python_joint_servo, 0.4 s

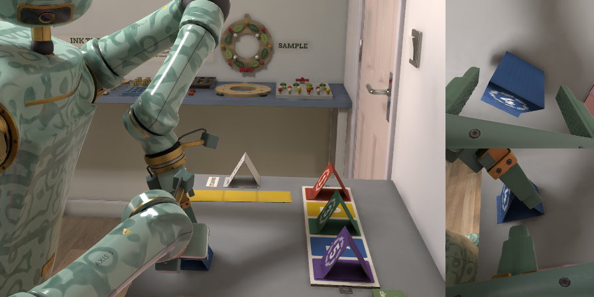R joints 58 59 -49 135 -102 62 -51, 423 -86 761, -2 82 -57, 100 2 -1, 0. L joints 145 3 -117 129 -115 75 118, 430 16 759, 31 5 -95, 28 -96 4, 95. Torso joints 99. Base. Camera 583 -962 1200, -10 95 -29, 99 10 0
right.servo_j([1.006, 1.036, -0.847, 2.357, -1.786, 1.080, -0.894])
right.gripper.move(0.000)
left.servo_j([2.527, 0.046, -2.042, 2.243, -2.000, 1.302, 2.066])
left.gripper.move(0.095)
torso.move(0.099)
base.move(0.000, 0.000, 0.000)

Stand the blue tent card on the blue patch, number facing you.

right.servo_j([1.006, 1.034, -0.848, 2.355, -1.785, 1.080, -0.895])
left.servo_j([2.533, 0.013, -2.103, 2.293, -2.132, 1.237, 1.947])
